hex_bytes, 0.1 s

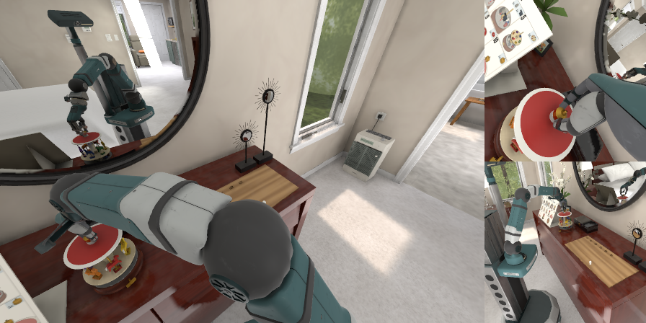R -429 464 270, 0 100 0, -92 0 39, 11, tips 12 29 125, 17 65 126, 6 45 69. Base. Camera 675, 0 60 80, 100 0 0

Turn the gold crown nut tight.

800800800800800800FFF7F278A81C7E787381A800800800800800800
